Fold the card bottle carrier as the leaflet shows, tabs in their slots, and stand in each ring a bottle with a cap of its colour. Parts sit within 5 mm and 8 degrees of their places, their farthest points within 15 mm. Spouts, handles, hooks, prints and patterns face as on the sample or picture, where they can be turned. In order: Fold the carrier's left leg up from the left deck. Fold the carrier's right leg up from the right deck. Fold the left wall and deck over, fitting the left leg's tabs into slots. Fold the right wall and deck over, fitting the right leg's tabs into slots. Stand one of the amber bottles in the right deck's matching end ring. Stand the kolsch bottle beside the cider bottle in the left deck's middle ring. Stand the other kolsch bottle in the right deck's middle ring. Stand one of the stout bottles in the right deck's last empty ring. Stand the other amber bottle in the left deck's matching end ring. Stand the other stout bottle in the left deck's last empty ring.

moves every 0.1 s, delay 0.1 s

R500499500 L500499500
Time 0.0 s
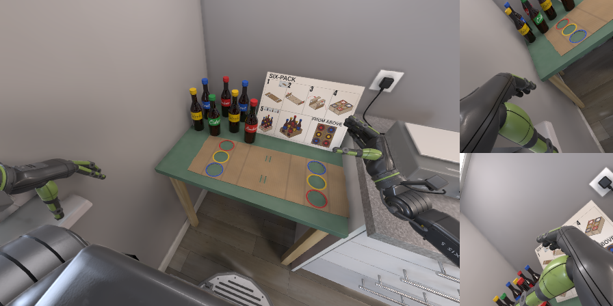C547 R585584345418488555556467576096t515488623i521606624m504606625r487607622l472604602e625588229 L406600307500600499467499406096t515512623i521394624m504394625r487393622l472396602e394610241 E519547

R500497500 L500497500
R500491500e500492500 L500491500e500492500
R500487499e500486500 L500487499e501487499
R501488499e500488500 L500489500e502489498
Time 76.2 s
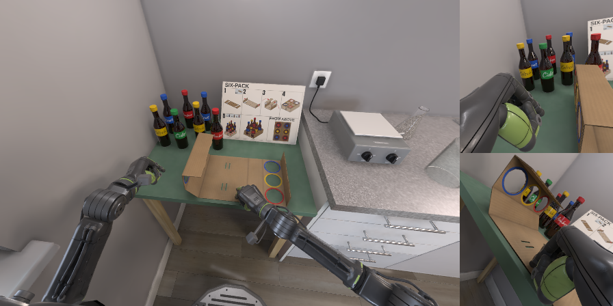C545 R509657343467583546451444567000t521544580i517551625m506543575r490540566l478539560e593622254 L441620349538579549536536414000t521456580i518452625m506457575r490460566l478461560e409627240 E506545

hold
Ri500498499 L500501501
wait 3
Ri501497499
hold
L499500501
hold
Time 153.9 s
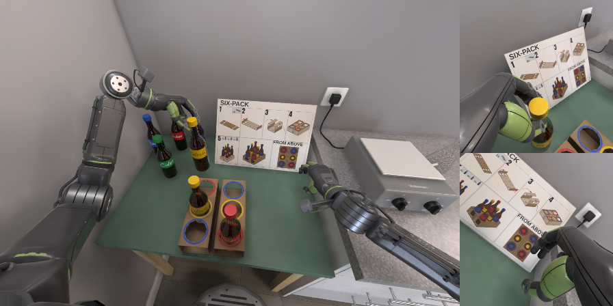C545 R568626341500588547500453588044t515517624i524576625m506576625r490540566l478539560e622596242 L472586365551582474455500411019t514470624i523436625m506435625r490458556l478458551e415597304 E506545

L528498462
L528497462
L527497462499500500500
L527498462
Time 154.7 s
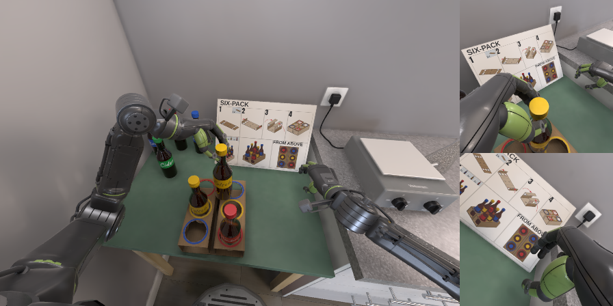C545 R568626342500588547500453588044t515517624i524576625m506576625r490540566l478539560e622596242 L496586333551582474455500411019t514470624i523436625m506435625r490458556l478458551e420607299 E506545

L514498479
L509498486
L504497492
L501497496
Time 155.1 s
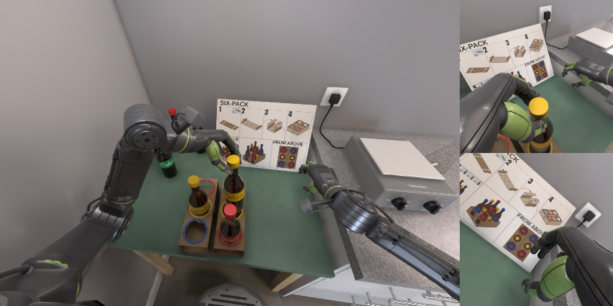C545 R568626342500588547500453588044t515517624i524576625m506576625r490540566l478539560e622596242 L503586323551582474455500411019t514470624i523436625m506435625r490458556l478458551e424609299 E506545

hold
hold
L497499498t504482494r500499499
L496500498
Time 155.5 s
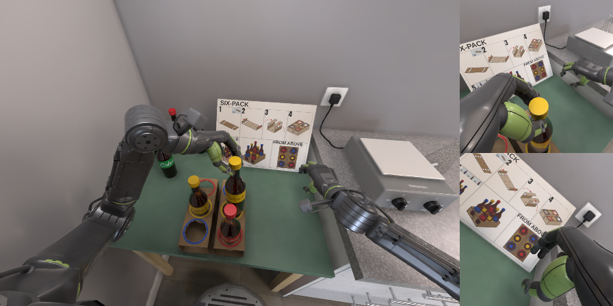C545 R568626342500588547500453588044t515517624i524576625m506576625r490540566l478539560e622596242 L503586322551582474455500411019t514470624i523436625m506435625r490458556l478458551e424609299 E506545

L495500498
L495500498
L496500498
L496500498
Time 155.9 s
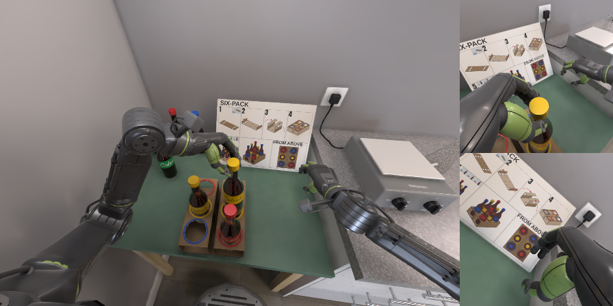C545 R568626342500588547500453588044t515517624i524576625m506576625r490540566l478539560e622596242 L502587322551582474455500411019t515470624i523436625m506435625r490457556l478458551e423610298 E506545

L495500498
L495500498
hold
hold
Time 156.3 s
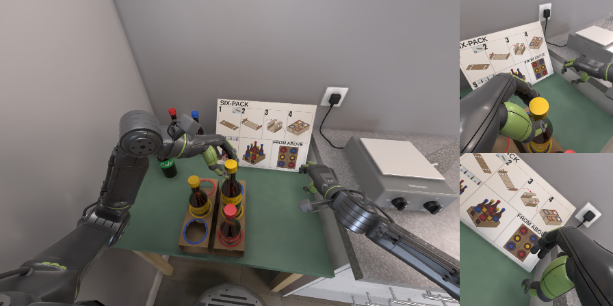C545 R568626342500588547500453588044t515517624i524576625m506576625r490540566l478539560e622596242 L500588322551582474455500411019t515470624i523436625m506435625r490457556l478458551e421611296 E506545

L499498499
hold
hold
L500499499
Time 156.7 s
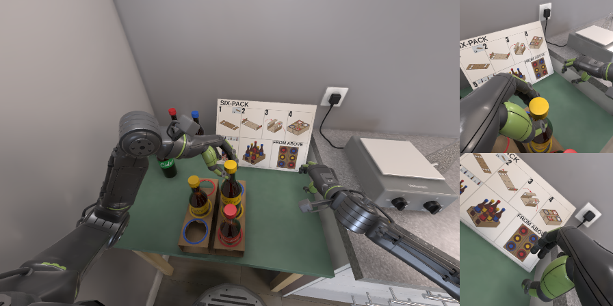C545 R568626342500588547500453588044t515517624i524576625m506576625r490540566l478539560e622596242 L500588321551582474455500411019t515470624i523436625m506435625r490457556l478458551e421611296 E506545

L500500499
L501501499
L501501499
L500502499
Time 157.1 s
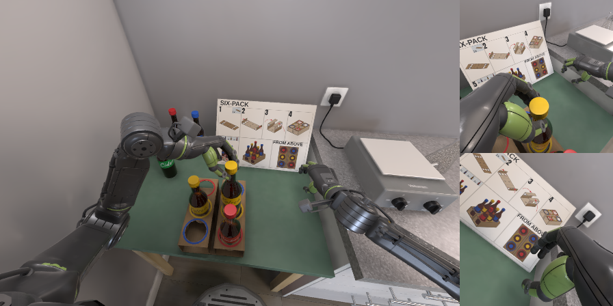C545 R568626342500588547500453588044t515517624i524576625m506576625r490540566l478539560e622596242 L501589322551582474455500411019t515470624i523436625m506435625r490457556l478458551e422611296 E506545

L499504499
L498506499
L498505499
L499502499
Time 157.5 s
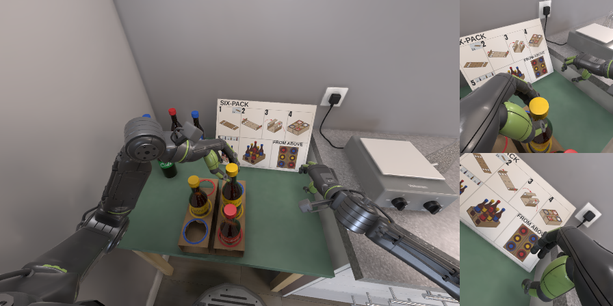C545 R568626342500588547500453588044t515517624i524576625m506576625r490540566l478539560e622596242 L501592322551582474455500411019t515470624i523436625m506435625r490457556l478458551e421613293 E506545

hold
L499498499
hold
L498499499
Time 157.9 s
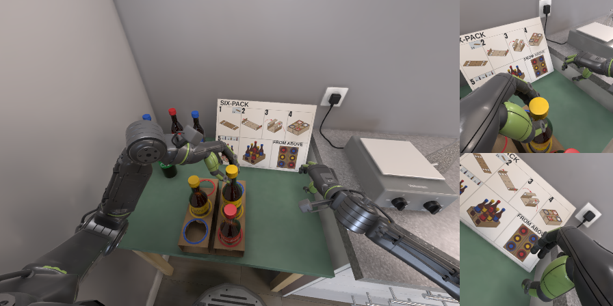C545 R568626342500588547500453588044t515517624i524576625m506576625r490540566l478539560e622596242 L501593322551582474455500411019t515470624i523436625m506435625r490457556l478458551e421613293 E506545

L498505499
L498512500
L497518500
L496520500
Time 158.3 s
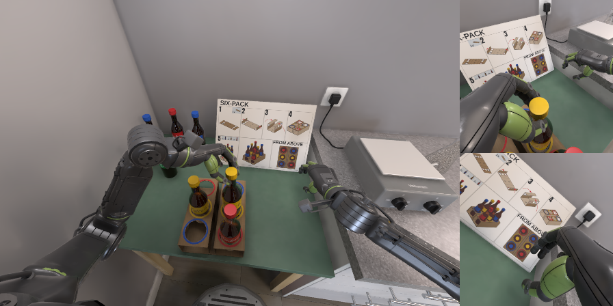C545 R568626342500588547500453588044t515517624i524576625m506576625r490540566l478539560e622596242 L501596322551582474455500411019t515470624i523436625m506435625r490457556l478458551e419615290 E506545

L497518500
L498514499
L499509499t502482495i499510497
L499506499
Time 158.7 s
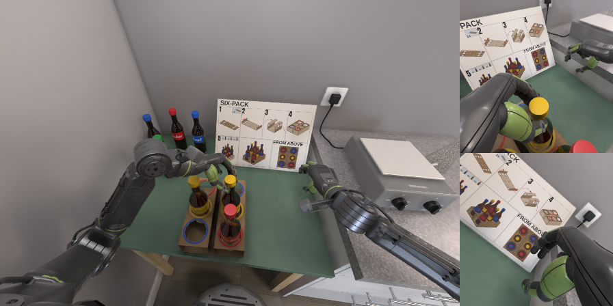C545 R568626342500588547500453588044t515517624i524576625m506576625r490540566l478539560e622596242 L500605322552582474455500411019t515470624i523436625m506435625r490457556l478458551e417619283 E506545

hold
hold
L499500499t502486496i499507498m500507498
Lt501495499i500502499m500502499
